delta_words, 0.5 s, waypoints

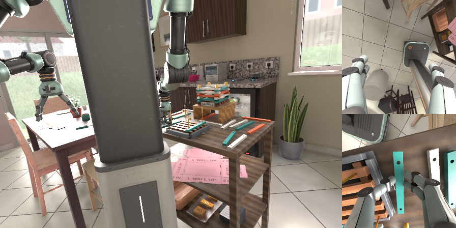R -57 357 1118, 0 100 0, -59 0 81, 13, tips 0 -15 145, 12 15 146, -12 15 147. L -515 164 784, 0 100 0, 97 0 25, 126, tips 0 75 145, 12 -74 147, -12 -74 147. Base. Camera 385, -2 26 97, 100 9 0

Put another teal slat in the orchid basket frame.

R right 9 up 94 near 10 ccw 6 close 13t500512495i500491497m500491497 L near 1 tipaway 0
